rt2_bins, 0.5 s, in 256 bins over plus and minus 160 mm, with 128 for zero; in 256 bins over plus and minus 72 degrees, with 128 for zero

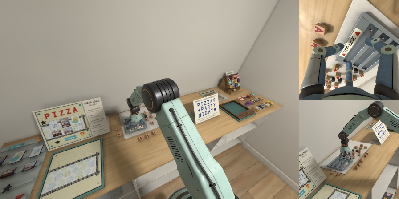R 559 84 67, 0 1 -100, 100 -2 0, 70, tips 0 -24 146, 45 26 146, -45 26 146. Base. Camera 49 177 736, 73 -30 -62, -38 -93 0

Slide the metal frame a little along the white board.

0 128 128 109 128 128 128 129 128 128 128 128 128 128 128 128 128 128 128 128
